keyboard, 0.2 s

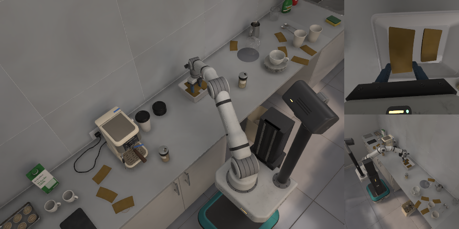R 10 1443 1292, 0 100 -2, 72 1 70, 59. Base. Camera 1534, -8 80 60, 99 11 0

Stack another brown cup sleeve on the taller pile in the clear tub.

> d2 f34 w3 q1 x10
